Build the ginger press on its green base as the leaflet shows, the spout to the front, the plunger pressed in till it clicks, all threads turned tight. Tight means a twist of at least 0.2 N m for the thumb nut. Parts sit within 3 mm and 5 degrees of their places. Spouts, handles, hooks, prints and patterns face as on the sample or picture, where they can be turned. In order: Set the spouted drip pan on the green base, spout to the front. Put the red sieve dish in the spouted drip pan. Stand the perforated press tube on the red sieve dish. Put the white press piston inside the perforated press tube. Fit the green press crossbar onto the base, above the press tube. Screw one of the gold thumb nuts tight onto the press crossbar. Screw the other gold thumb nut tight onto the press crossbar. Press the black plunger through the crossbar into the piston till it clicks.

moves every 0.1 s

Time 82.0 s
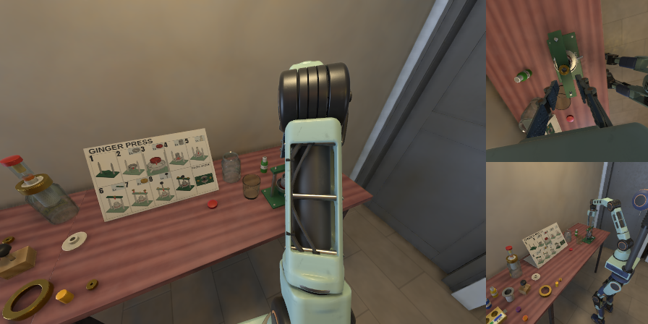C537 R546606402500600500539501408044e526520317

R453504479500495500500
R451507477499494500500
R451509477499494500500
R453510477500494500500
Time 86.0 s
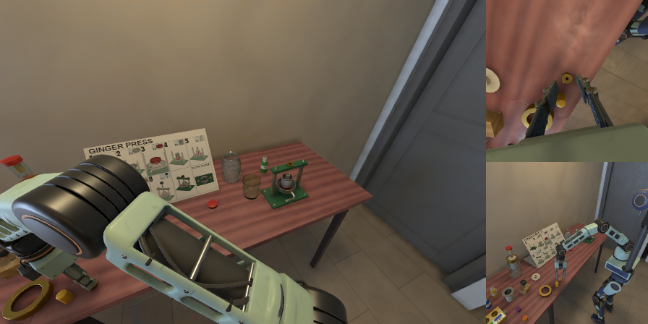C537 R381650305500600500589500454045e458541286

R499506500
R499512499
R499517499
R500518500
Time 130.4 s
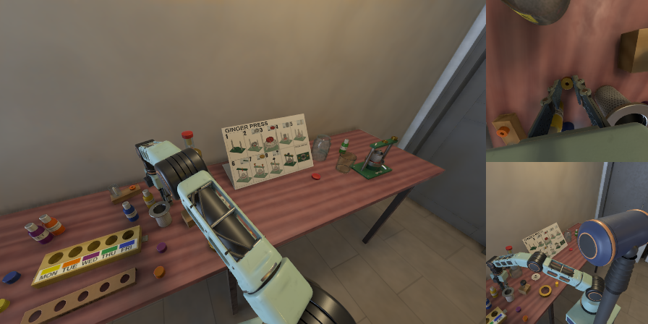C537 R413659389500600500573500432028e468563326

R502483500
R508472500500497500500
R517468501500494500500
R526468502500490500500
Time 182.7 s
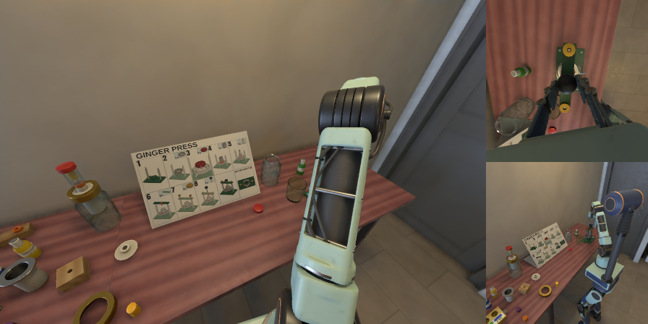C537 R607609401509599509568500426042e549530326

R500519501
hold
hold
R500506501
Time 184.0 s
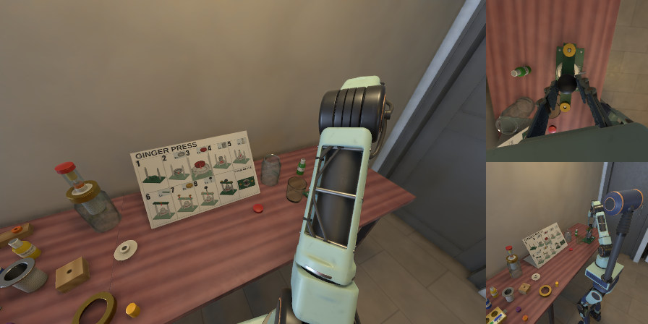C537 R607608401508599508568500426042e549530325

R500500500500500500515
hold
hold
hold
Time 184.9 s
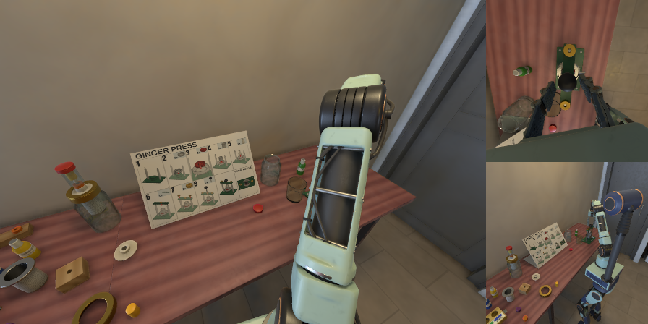C537 R606605401508599508568500426057e549529324

R500475499
R499475497
R497478495
R495481491
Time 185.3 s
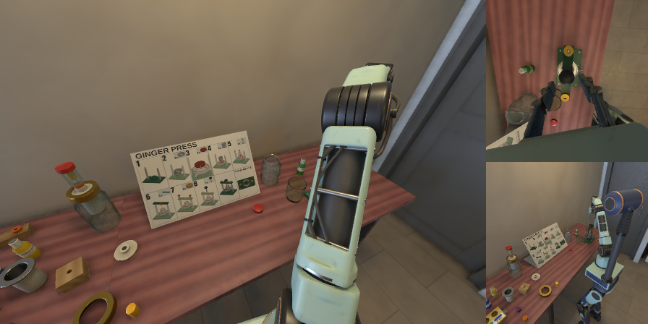C537 R606595399508599508568500426057e549528323

R493482488
R491483484
R490484483
R491488486
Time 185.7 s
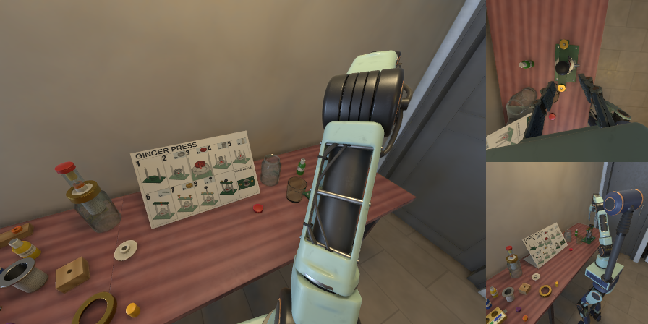C537 R602587393509599508568500426057e545522316

R494493492
R498497497
R500499499
hold
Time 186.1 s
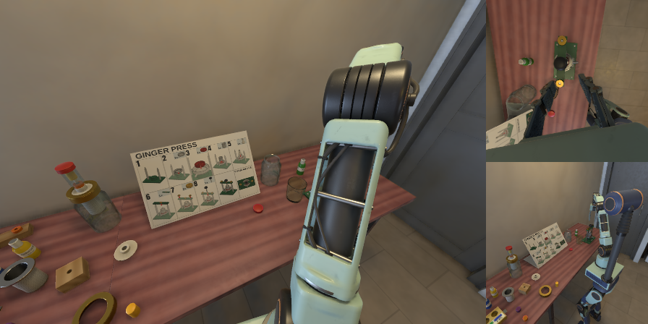C537 R601585391508599508568500426057e544520314

hold
hold
hold
hold
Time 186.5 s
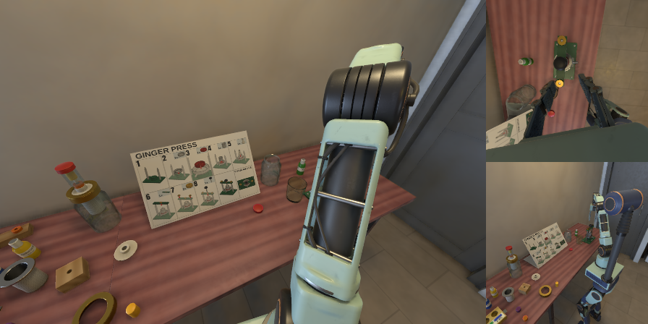C537 R601585391508599508568500426057e544520314

hold
hold
hold
hold
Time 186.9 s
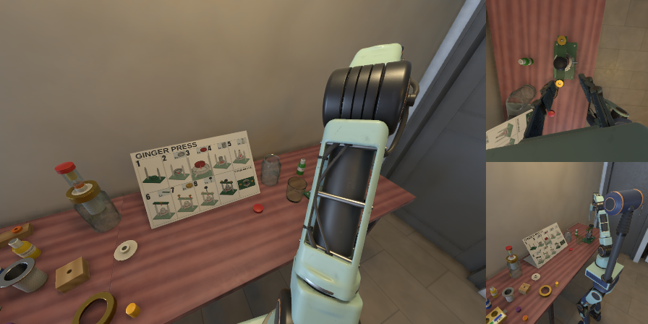C537 R601585391508599508568500426057e544520314

done
